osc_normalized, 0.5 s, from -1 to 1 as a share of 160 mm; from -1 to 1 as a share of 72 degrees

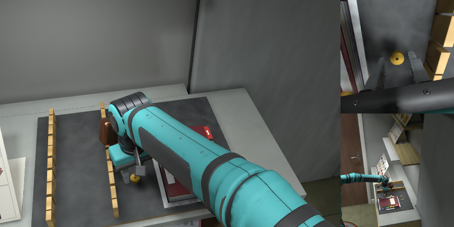R 635 -239 834, 0 0 -100, 45 89 0, 40. Base. Camera 294 137 1572, 38 -59 -71, -81 -58 5

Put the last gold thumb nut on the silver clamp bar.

[0.000, 0.001, -0.023, 0.000, 0.000, 0.000, 0.28, 0.000, 0.000, 0.000]
